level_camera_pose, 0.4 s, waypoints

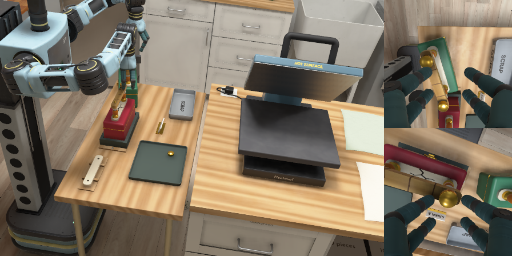R -187 880 1398, 0 100 0, -19 0 98, 36, tips 19 -26 131, 19 26 131, -19 27 131, -19 -26 131. L -182 836 1639, 0 100 0, 99 0 -13, 44, tips 19 30 131, 19 -30 131, -19 -30 131, -19 30 131. Base. Camera 1090, 5 61 79, 100 -9 0
R453720600500600500481500598036t500500500i500500500m500500500r500500500 L454709660500600500599500487044t500500500i500500500m500500500r500500500 B500500500

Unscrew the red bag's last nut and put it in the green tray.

R453720600500600500481500598013t500512500i500488500m500488500r500512500 L454709660500600500599500487043r500501500
